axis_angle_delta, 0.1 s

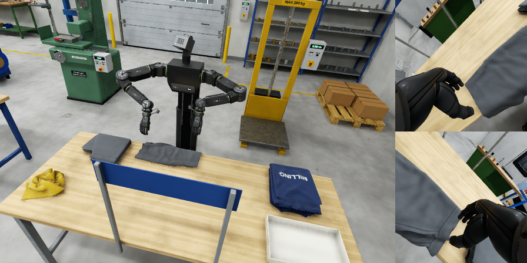R 482 -172 150, -8 -1 -100, 99 9 -8, 39, tips 13 14 105, 18 66 105, 3 66 105, -11 67 102, -23 68 92. L 476 190 233, -21 0 -98, -98 0 21, 48, tips 12 -9 105, 18 -70 105, 3 -69 105, -11 -70 102, -23 -72 91. Base. Camera 1745 409 1155, -80 -13 -58, -21 98 7

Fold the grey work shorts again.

right position: 0.1 -0.9 -4.4; rotation: 0.04 -0.85 0.52 4.8; gripper: 4.0; thumb: 0.0 -0.1 0.0; index: 0.0 0.0 0.0; middle: 0.0 0.0 0.0; little: 0.0 0.0 0.0
left position: 0.0 0.0 0.0; gripper: 4.8; thumb: 0.0 0.0 0.0; index: 0.0 0.0 0.0; middle: 0.0 0.0 0.0; ring: 0.0 0.0 0.0
base: 0.0 0.0 0.0
